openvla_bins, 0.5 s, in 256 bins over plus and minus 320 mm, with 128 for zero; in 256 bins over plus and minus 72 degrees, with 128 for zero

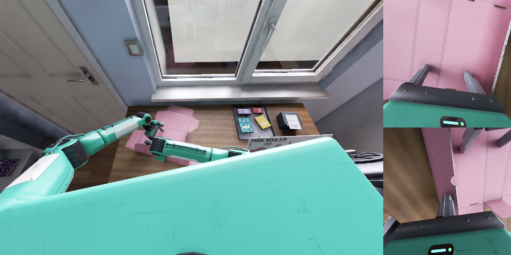R -151 167 842, 4 37 93, 26 -90 35, 0. L -224 63 942, 27 55 79, -28 83 -48, 90. Base. Head -12 60. Camera 865, 0 -50 -87

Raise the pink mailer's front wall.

142 154 114 135 129 127 0 128 128 128 128 128 128 209 128 128 128 128 128
